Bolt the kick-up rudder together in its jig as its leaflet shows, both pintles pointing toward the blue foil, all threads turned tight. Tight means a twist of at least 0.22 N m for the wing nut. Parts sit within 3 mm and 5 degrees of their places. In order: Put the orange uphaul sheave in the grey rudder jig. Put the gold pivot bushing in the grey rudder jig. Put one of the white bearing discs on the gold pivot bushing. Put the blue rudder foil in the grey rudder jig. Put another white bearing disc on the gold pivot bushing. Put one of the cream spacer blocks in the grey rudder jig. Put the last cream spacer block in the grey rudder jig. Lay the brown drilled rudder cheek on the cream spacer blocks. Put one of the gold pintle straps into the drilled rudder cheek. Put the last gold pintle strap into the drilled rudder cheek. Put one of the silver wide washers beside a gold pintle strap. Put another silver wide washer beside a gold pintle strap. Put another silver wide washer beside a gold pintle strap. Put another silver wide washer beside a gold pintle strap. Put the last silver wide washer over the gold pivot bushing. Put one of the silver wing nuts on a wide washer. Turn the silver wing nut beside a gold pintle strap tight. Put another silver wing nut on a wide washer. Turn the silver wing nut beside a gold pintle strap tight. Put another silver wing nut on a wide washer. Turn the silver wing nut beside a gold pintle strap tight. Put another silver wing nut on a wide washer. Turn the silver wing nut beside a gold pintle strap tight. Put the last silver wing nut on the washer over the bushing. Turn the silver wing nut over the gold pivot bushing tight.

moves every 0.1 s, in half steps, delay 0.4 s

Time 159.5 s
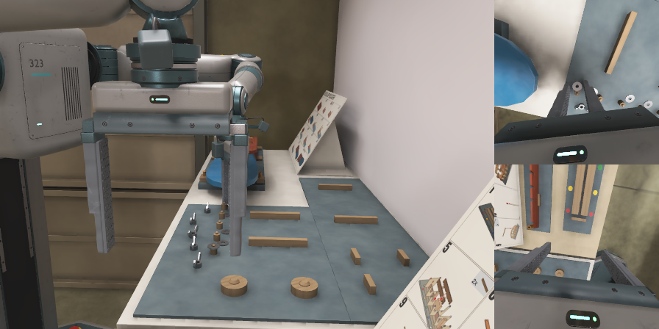C514 R480549348500600500400500502128e396491334 L490589492500600500539500408034e497505575

L504498504
L510498506
L516498509
L516498509
L512498506
L506498504500500500510
hold
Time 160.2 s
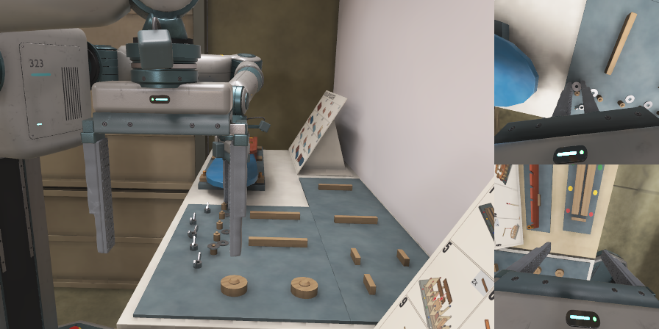C514 R480549348500600500400500502128e396491334 L491589492500600500539500408021e497505575

hold
hold
L498500502
L496506500
L494512500
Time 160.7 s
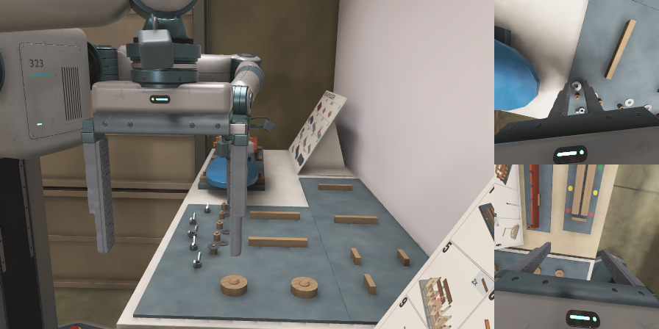C514 R480549348500600500400500502128e396491334 L493589493499600500539500408031e497505576

L494512500
hold
hold
hold
hold
hold
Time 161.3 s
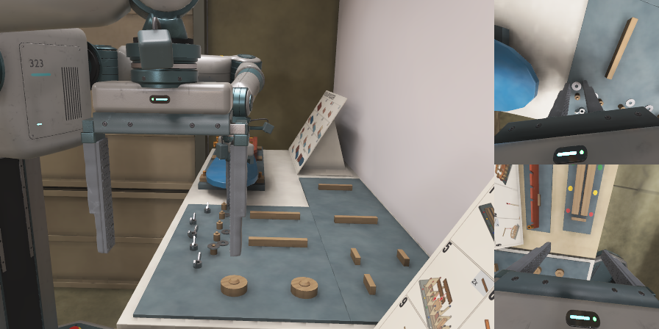C514 R480549348500600500400500502128e396491334 L493590493499600500539501408031e497506576

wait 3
L496502500500500500469
hold
L496502502
hold
L498492502
L498470502
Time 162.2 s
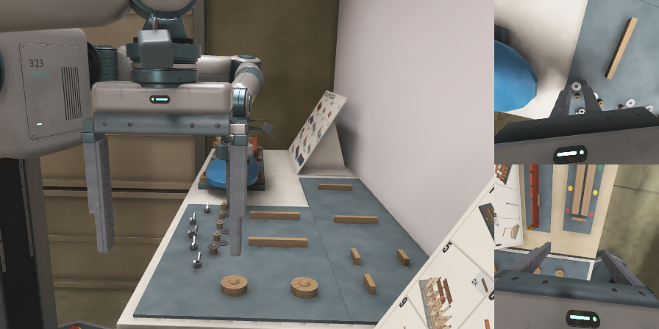C514 R480549348500600500400500502128e396491334 L493590493500600500539500408022e497506576

L499444514
L501418536
L503416570e475446573
Re508502502 L506432604
L509452634500502500500
L509470650
